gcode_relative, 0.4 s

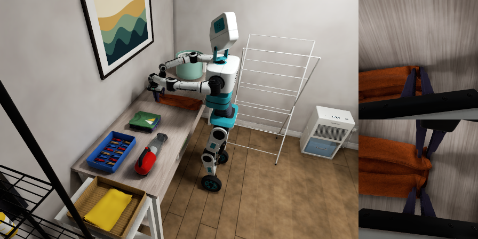R 598 -84 17, 0 15 -99, 100 0 0, 13. L 599 32 17, 0 -16 -99, 100 0 0, 13. Base. Camera -171 1518 1111, 27 -73 -62, -94 -35 0

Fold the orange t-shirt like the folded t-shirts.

T1 G91 G1 X-6.1 Y0.0 Z0.1 A0.0 B0.0 C0.0 S8.0
T2 G91 G1 X-6.7 Y-0.6 Z0.1 A-0.2 B-0.1 C-0.1 S7.1
